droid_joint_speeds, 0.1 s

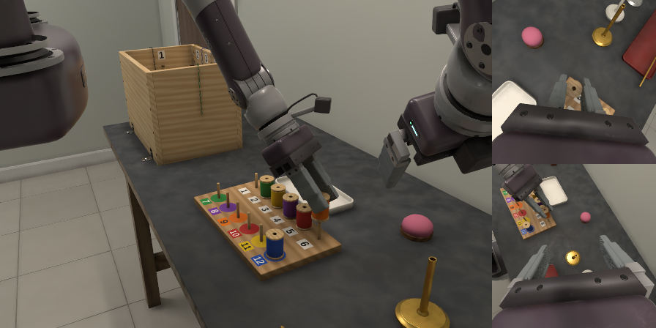R joints 38 46 17 90 62 51 15, 481 -329 243, 39 56 -73, 92 -32 24, 94. L joints -30 48 63 43 116 21 38, 480 -132 96, 31 -55 -78, -87 -50 0, 29. Torso joints 801. Camera 111 -629 441, 38 83 -41, 90 -43 -3

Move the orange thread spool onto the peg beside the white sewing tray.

[0.00, 0.00, 0.00, 0.00, 0.00, 0.00, 0.00, 0.00, 0.18, -0.28, 0.19, 0.17, -0.06, 0.10, -0.11, 1.00, 0.000]
